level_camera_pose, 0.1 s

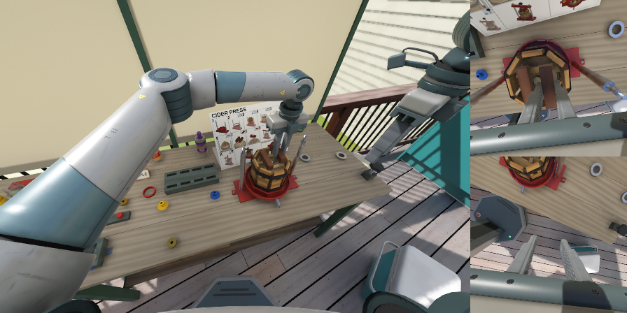R 371 288 288, -1 100 0, 86 0 51, 49. L 173 439 444, 0 100 0, 96 0 28, 23. Base. Head -1 46. Camera 664, 0 72 69, 100 0 0
R593572322499600500586500551049 L543610361500600500596500528023 B500500500 E500500

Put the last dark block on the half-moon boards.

L543613361500600500596500528000
